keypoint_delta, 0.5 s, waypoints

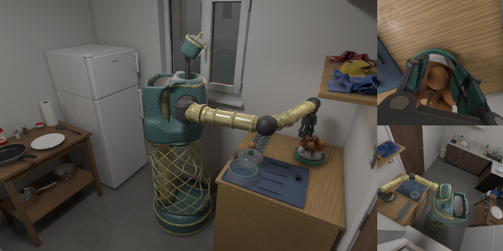R 819 800 1374, 0 100 -5, 93 2 37, 54. Base. Camera 956, 0 47 88, 100 0 0

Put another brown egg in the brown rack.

R463448558510501490495500519 B500500500
